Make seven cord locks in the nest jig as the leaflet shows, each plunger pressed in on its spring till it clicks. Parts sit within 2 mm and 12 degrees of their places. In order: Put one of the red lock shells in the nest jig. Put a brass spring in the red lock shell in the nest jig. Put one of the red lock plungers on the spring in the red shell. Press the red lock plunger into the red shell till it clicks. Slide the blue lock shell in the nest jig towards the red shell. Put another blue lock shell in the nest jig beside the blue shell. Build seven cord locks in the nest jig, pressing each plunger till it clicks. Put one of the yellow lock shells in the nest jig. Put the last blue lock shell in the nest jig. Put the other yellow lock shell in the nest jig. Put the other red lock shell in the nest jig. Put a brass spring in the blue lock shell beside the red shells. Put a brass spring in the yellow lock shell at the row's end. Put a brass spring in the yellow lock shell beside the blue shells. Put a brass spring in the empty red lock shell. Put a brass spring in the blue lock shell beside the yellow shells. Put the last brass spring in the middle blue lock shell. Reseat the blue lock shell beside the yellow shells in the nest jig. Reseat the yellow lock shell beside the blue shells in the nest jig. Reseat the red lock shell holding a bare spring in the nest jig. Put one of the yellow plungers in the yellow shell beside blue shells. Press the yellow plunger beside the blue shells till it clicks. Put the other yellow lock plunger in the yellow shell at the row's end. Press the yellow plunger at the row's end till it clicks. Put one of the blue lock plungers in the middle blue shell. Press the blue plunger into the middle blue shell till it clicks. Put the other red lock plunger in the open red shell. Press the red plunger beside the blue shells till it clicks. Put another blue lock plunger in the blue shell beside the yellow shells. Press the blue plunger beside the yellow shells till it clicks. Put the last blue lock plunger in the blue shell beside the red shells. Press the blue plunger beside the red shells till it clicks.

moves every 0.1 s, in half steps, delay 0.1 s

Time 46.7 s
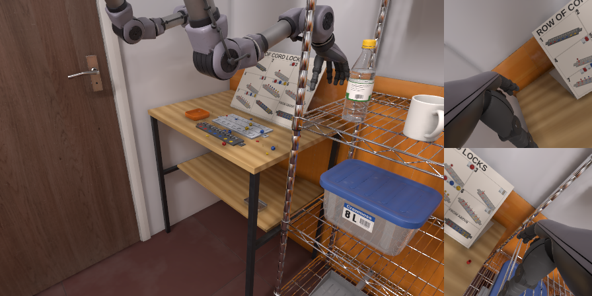C527 R582561485500600500577500564096t515488623i526605624m505606625r484606622l460602603e496529429 L479561620500600500423500436096t515512623i526395624m505394625r484394622l460398603e412520540

hold
Lm500502500
Lm500519499r501511501l500502501
Lm500544485r504542494l505524507
Li500501500m500556462r505563467l511553495
Lm500542456r504552447l512561467
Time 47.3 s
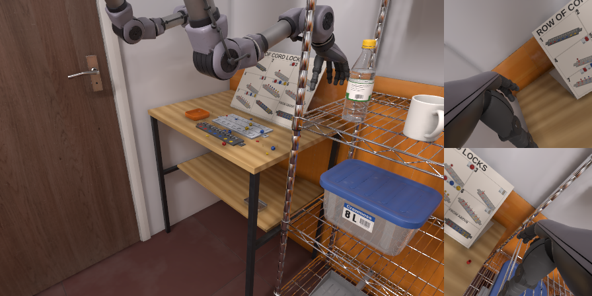C527 R582561485500600500577500564096t515488623i526605624m505606625r484606622l460602603e496529429 L479561620500600500423500436086t515512623i526395624m505426618r486421621l463412609e412520540

Lm500519468r501524456l507540453
Lr500505478l502512465
Lm500502493r500501493l499499484
Li500501501m500500495r500500495l500499494
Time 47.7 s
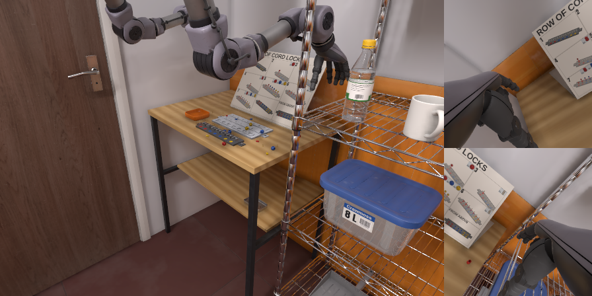C527 R582561485500600500577500564096t515488623i526605624m505606625r484606622l460602603e496529429 L479561620500600500423500436071t515512623i526396624m505456579r489461571l473463564e412520540

L503502493500504502500t500497501i499508501l500500496
L510506481499512504500t500493501i499511501
L516510468499520506500t500490501i499513500
L520514459500528508500t500489500i499511495
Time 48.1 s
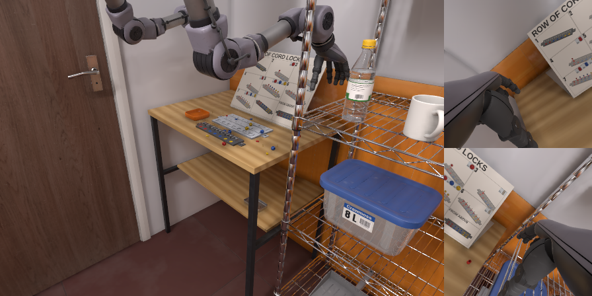C527 R582561485500600500577500564096t515488623i526605624m505606625r484606622l460602603e496529430 L480561618498600500420498441062t515507624i525405626m505456574r489460566l473463560e413521540

L523516451500534508500t500490498i499511491
L524518446500536510500t500489493i499510487
L525518444498536510500t500489489i499509488
L527520444498538512500t500490486i499509493
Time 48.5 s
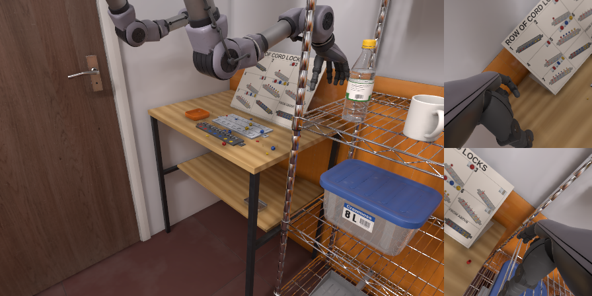C527 R582561485500600500577500564096t515488623i526605624m505606625r484606622l460602603e496529430 L484565607492600502408493461040t515493621i524420614m505456574r489460566l473463560e416523536

L527520444500538512500t500490490i499510497
L526518446500536510500t500490495i499510500
L525518444498536510500t500489499i499505500
L525518444498536510500t500490500i499505500
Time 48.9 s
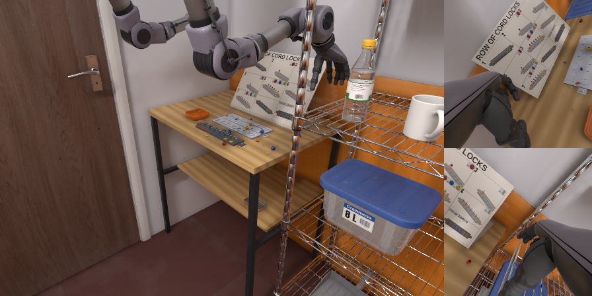C527 R582561485500600500577500564096t515488623i526605624m505606625r484606622l460602603e496529430 L490569594484599505402484491019t515479609i523433610m505456574r489460566l473463560e424524530

L527518444500536510500t500498499i500503499
L527520444500536512500t501494497i499509496m500500498r500500498l500499498
L527520442498538512500t500503500i500502500m500501500r500500499l500499500
L525518444498536512500t500499501m500500501
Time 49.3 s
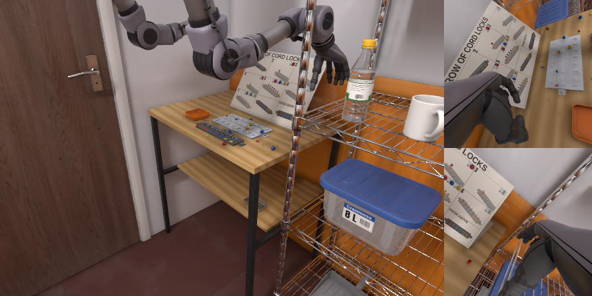C527 R582561485500600500577500564096t515488623i526605624m505606625r484606622l460602603e496529430 L494573584479597509403477513010t516473607i522439608m505456573r489460565l473462559e430525525

L524516446500536510500t499499501m500500501r500500501l500500501
L524516450500532510500t500499500i500501500
L518514459500528508500t501491497i499509496m500500497r500499499l500500498
L514510468499522506500t500498500i500499500m500500499r500500501l500501500
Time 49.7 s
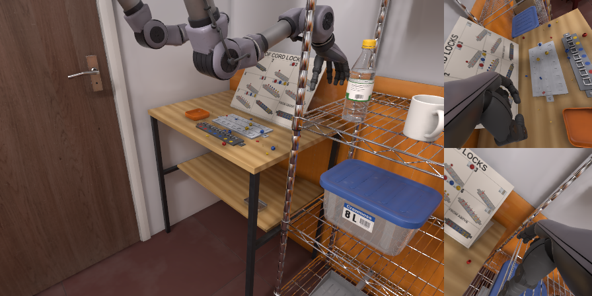C527 R582561485500600500577500564096t515488623i526605624m505606625r484606622l460602603e496529430 L499576573475596515412471537010t515472608i522438609m505456574r489460566l473462559e438524519

L510506478499514504500m500500501
L507504487500508502500m500500502r500500501
hold
Lt500501500
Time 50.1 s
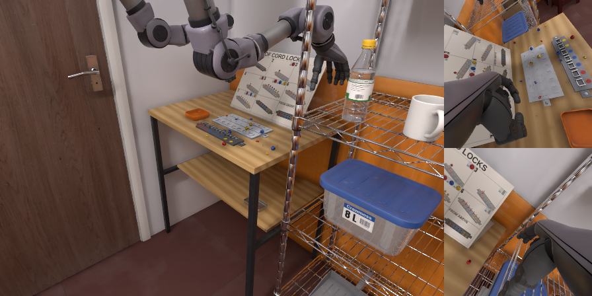C527 R582561485500600500577500564096t515488623i526605624m505606625r484606622l460602603e496529430 L501577569474595517416469545008t515470608i522437609m505457574r489460566l473463559e441523516

hold
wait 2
B500503506
B501512521
B501521538
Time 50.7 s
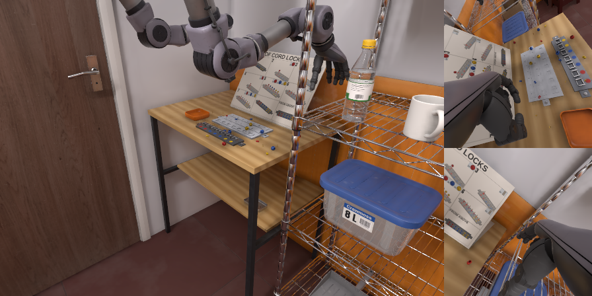C527 R582560487500600500576500565096t515488623i526605624m505606625r484606622l460602603e496529430 L499578570474595517416469544009t515471608i522436609m505456574r489460566l473463559e441523516

B501527548
B500525545
B500517530
hold
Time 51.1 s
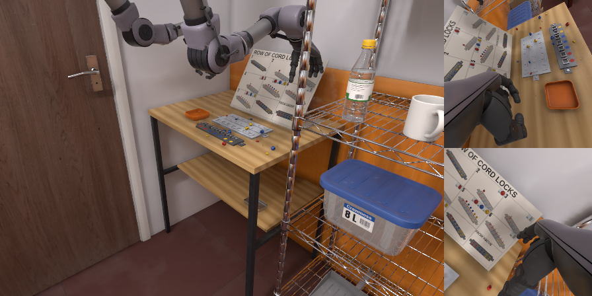C527 R568561514500600500568500574096t515488623i526605624m505606625r484606622l460602603e492529445 L476577586472595514411469533009t515471608i522436609m505456574r489460566l473463559e426523524

L507502493
L505502497500500502500
hold
hold
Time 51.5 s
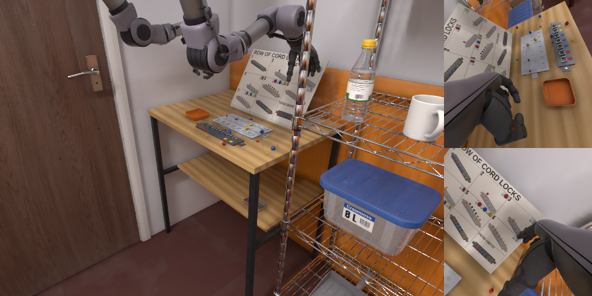C527 R568561515500600500567500574096t515488623i526605624m505606625r484606622l460602603e491529447 L475578586471595513411469533009t515471608i522436609m505456574r489460566l473463559e424523525

hold
R488500512508498501500 L498500500500492500500
R471504523513498505500 L496500499498484502500
R447522512517498507500 L493500497497474504500
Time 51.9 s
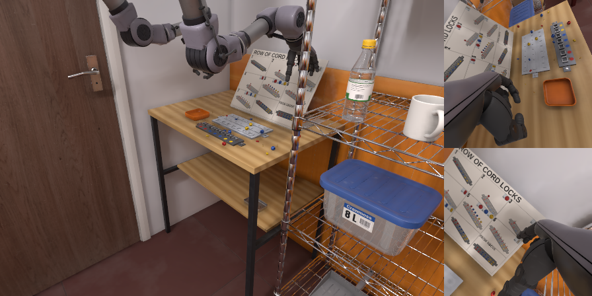C527 R566561516499600503567498575096t515488623i526605624m505606625r484606622l460602603e490529447 L475578586471595512410468529009t515471608i522436609m505456574r489460566l473463559e424523525

R430540493517498507500 L493498497497468504500
R421550467515500507500 L491500494496464501500
R421550453513502507500 L489500496495462503500
R424546441509502508500 L488498498495462503500
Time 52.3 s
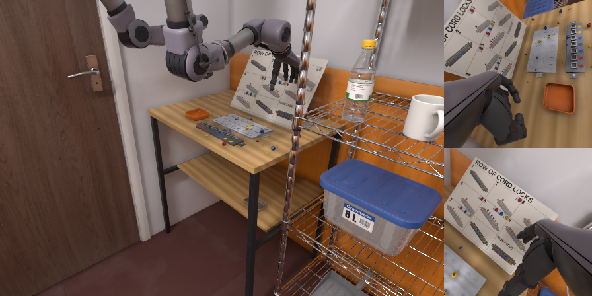C527 R551568514495599514567493574096t515488623i526605624m505606625r484606622l460602603e478533441 L473577585467594502406467509009t515471608i522436609m505456574r489460566l473463559e422524524

R427544431507502507500 L491498496497462504500
R433538424503504505500 L489500496497462504500
R436534417502504502500 L491500496495460503500
R441526416500504502500 L489500496495462503500
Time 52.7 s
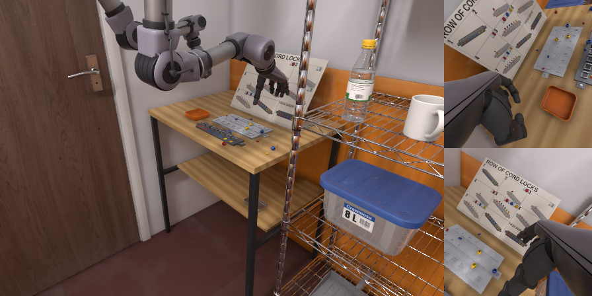C527 R536577500491598518569492572096t515488623i526605624m505606625r484606622l460602603e462534426 L471577584466593489408464483009t515471608i522436609m505456574r489460566l473463559e421526521

R443520412498504500500 L491498496497462504500
R444514408496504499500 L489500496497462504500
R446510406494504499500 L489500496495462503500
R450504407492502499500 L488498498495462503500
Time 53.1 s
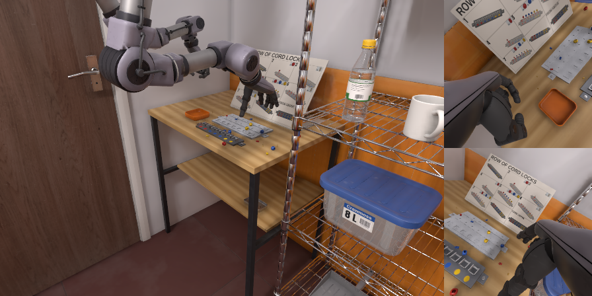C527 R524581481492598517571493570096t515488623i526605624m505606625r484606622l460602603e448530409 L468577583468592477417462460009t515471608i522436609m505456574r489460566l473463559e419527520

R451498405493500497500 L491498496497460504500
R453490406491500496500 L489500496497460504500
R451486403489498496500 L489500494495462503500
R454478408489496496500 L486498497495462503500
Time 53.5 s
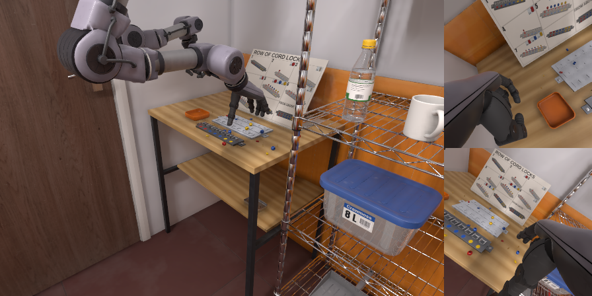C527 R514579461495599511571495570096t515488623i526605624m505606625r484606622l460602603e437521393 L466577581474591466433458439009t515471608i522436609m505456574r489460566l473463559e418528518

R456474410489496494500 L489498496495462503500
R462472420489496494500 L487500495497460504500
R469474435491496496500 L487500495497460504500
R480478457492496499500 L489500496495462503500
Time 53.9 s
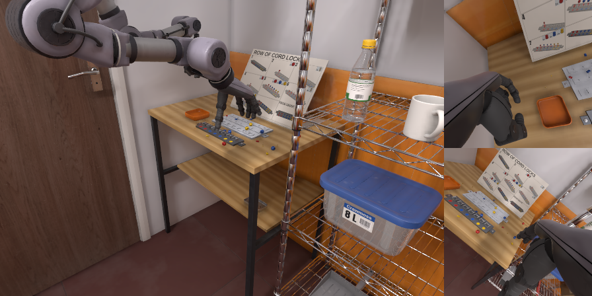C527 R506574443499600504569498573096t515488623i526605624m505606625r484606622l460602603e429507377 L464576580483589458453455424009t515471608i522436609m505456574r489460566l473463559e416529516

R485484471494496499500 L489498496495462503500
R491492484 L487498495495462505500
L487500495495462505500
L487500493495460503500
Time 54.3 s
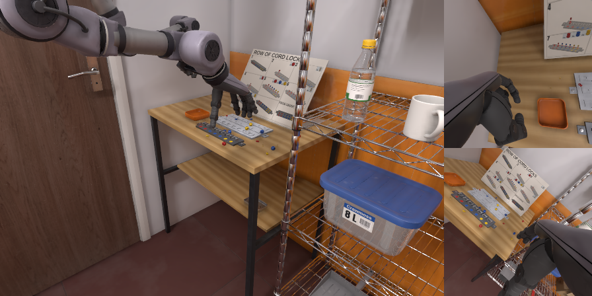C527 R503571438500600500567500574096t515488623i526605624m505606625r484606622l460602603e427500371 L462576579495587451480451415009t515471608i522436609m505456574r489460566l473463559e414530514

L487500495497462504500
L487498495497462504500
L489498494495462503500
L487500493495462503500
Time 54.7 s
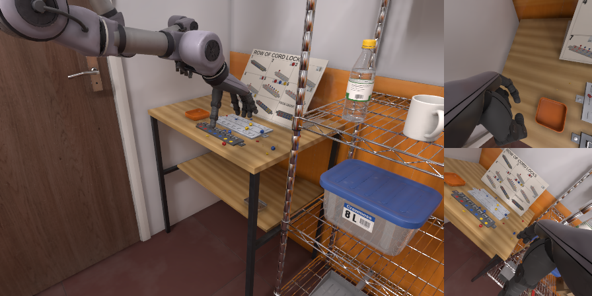C527 R503571438500600500567500574096t515488623i526605624m505606625r484606622l460602603e427500371 L460576578506586449502449414009t515471608i522436609m505456574r489460566l473463559e413530513

L485500493495462503500
L487500493495462503500
L487498493495462503500
L487498493495462503500
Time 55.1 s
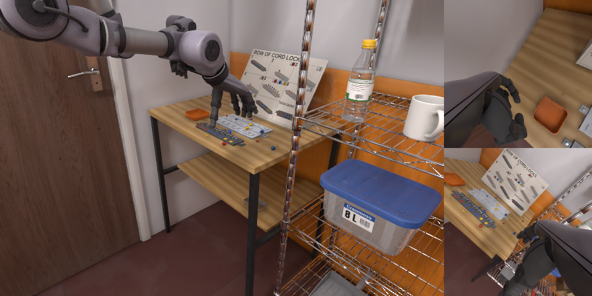C527 R503571438500600500567500574096t515488623i526605624m505606625r484606622l460602603e427500371 L457576576520584450530446421009t515471608i522436609m505456574r489460566l473463559e411531512

L487498493495462505500
L489500494497464504500
L491500494497468504500
L491500494497474504500
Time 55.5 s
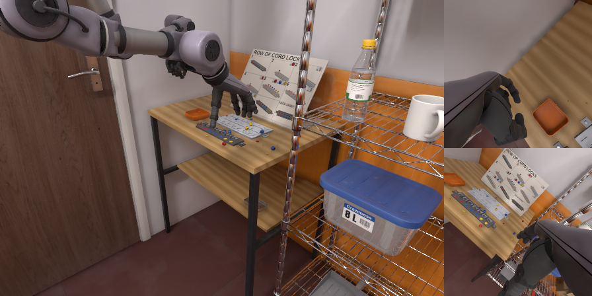C527 R503571438500600500567500574096t515488623i526605624m505606625r484606622l460602603e427500371 L455575575529584454548446431009t515471608i522436609m505456574r489460566l473463559e411531511

L493498497498480502500
L496500497498488500500
L498500498498494500500
hold
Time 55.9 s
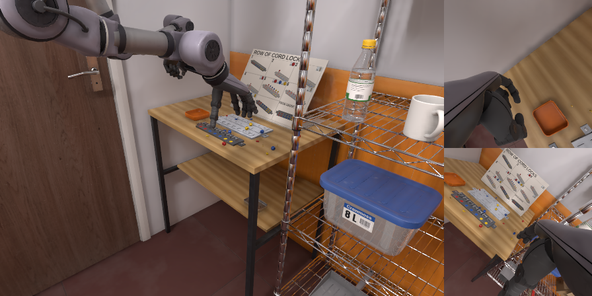C527 R503571438500600500567500574096t515488623i526605624m505606625r484606622l460602603e427500371 L454575574534583457557445439009t515471608i522436609m505456574r489460566l473463559e410532510

hold
hold
B500500499
B498498493
B495494481
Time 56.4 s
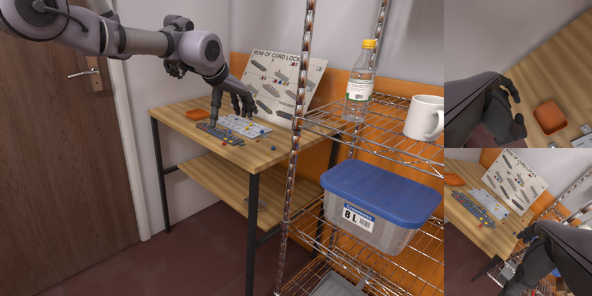C527 R503571438500600500567500574096t515488623i526605624m505606625r484606622l460602603e427500371 L454575574534583457557445439009t515471608i522436609m505456574r489460566l473463559e410532510

B490489466
L501502496 B486485453
B483482442
B481480432
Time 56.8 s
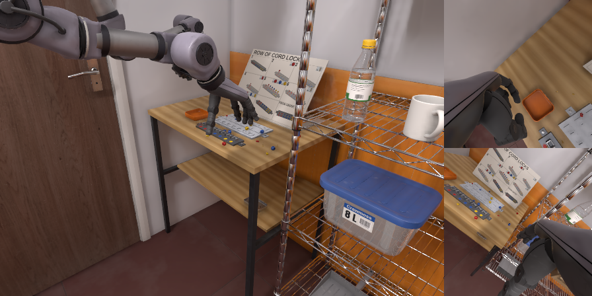C527 R501571423500600501575500566096t515488623i526605624m505606625r484606622l460602603e420500366 L468575564529583453550445434009t515471608i522436609m505456574r489460566l473463559e415532506

B479478425
R500500498498500500500 B478477423
B477477422
R500500500 B478478424
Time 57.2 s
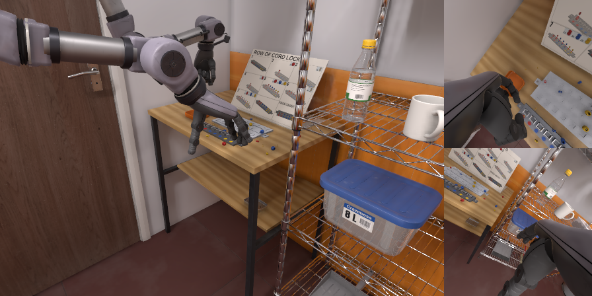C527 R494571395500600500587500549096t515488623i526605624m505606625r484606622l460602603e403500357 L491575540518583448535445424009t515471608i522436609m505456574r489460566l473463559e427532495

B480480431
B482481437
L500500500500498500500 B486484449
B489488460
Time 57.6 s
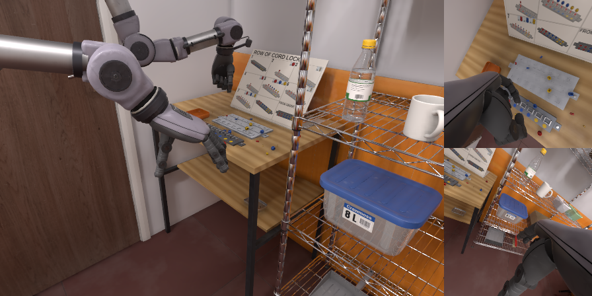C527 R481571371500600500595500531096t515488623i526605624m505606625r484606622l460602603e384501351 L507575513508583445520445419009t515471608i522436609m505456574r489460566l473463559e436532481

B493492473
hold
hold
hold
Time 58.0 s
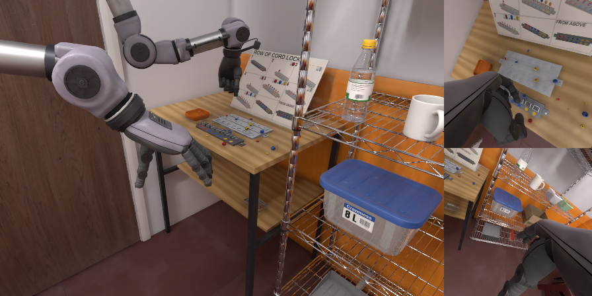C527 R477571363500600500597500525096t515488623i526605624m505606625r484606622l460602603e376501350 L511575504505583445515445418009t515471608i522436609m505456574r489460566l473463559e439532475

hold
hold
hold
hold
L500504498498512502500
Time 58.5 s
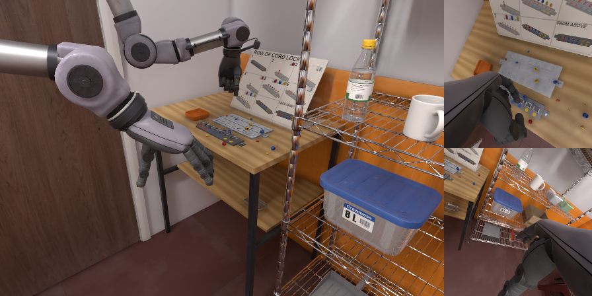C527 R477571364500600500597500525096t515488623i526605624m505606625r484606622l460602603e376501350 L511575505505583445515445418009t515471608i522436609m505456574r489460566l473463559e439532475

L501506496493528503500
L501510496489542502500
L501512494487552502500
L500516492487558504500
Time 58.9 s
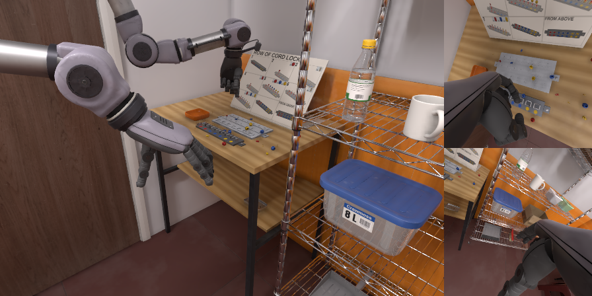C527 R477571364500600500597500525096t515488623i526605624m505606625r484606622l460602603e376501350 L511576504494581442501442419009t515471608i522436609m505456574r489460566l473463559e440531477

L500516490485562503500
L500516488484564501500
L500516488484564499500
L500516488484564497500
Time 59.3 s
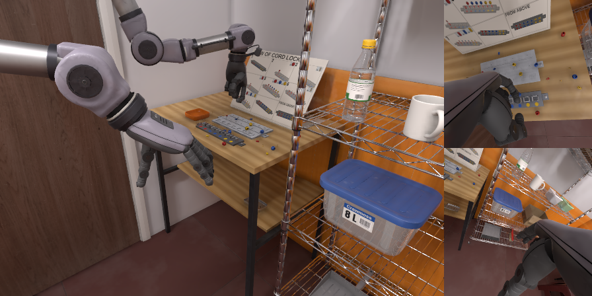C527 R477571364500600500597500525096t515488623i526605624m505606625r484606622l460602603e376501350 L510580502466574442469433432009t515471608i522436609m505456574r489460566l473463559e444530480

L498516487484562497500
L496516487483562495500
L499516486481562494500
L497518485481562492500
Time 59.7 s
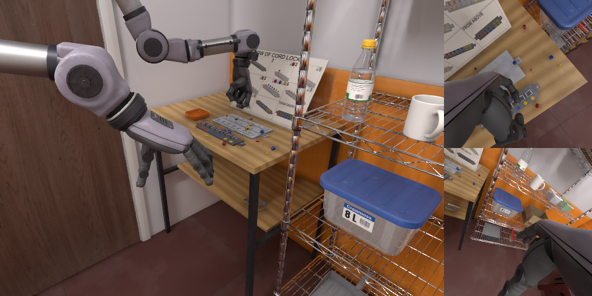C527 R477571364500600500597500525096t515488623i526605624m505606625r484606622l460602603e376501350 L509583500444569455443428461009t515471608i522436609m505456574r489460566l473463559e447529481

L497516485481562490500
L495516485481564490500
L495516485481562490500
L495516485480562488500
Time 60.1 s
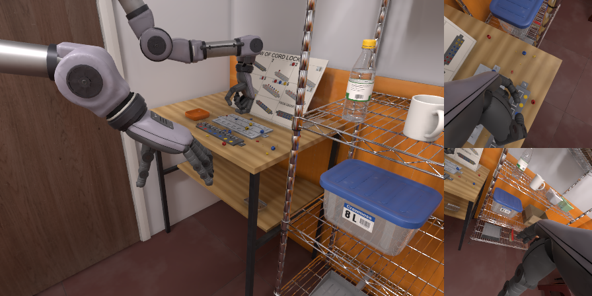C527 R477571364500600500597500525096t515488623i526605624m505606625r484606622l460602603e376501350 L507586497431568474430429501009t515471608i522436609m505456574r489460566l473463559e450527481

L494516487480560486500
L492516486479562484500
L492516486479560484500
L490518486479558484500
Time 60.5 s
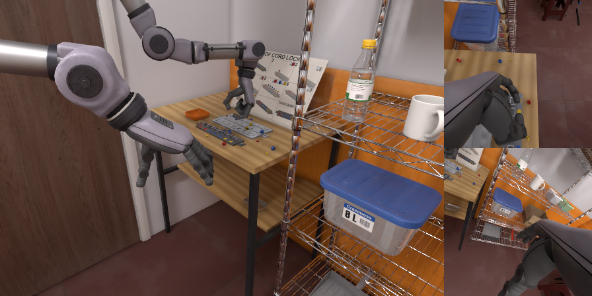C527 R477571364500600500597500525096t515488623i526605624m505606625r484606622l460602603e376501350 L506590495431572495433439542009t515471608i522436609m505456574r489460566l473463559e452527480

L490518486479558482500
L490518486477558479500
L490518486475558479500
L490518488476558477500
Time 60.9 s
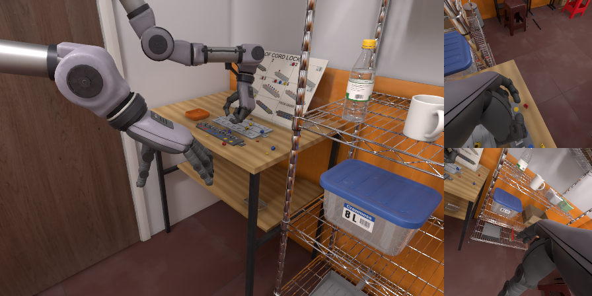C527 R477571364500600500597500525096t515488623i526605624m505606625r484606622l460602603e376501350 L504594493443581511452456576009t515471608i522436609m505456574r489460566l473463559e451527479

L488518490476558477500
L488520490476554475500
L487522492477554473500
L487522492477554471500
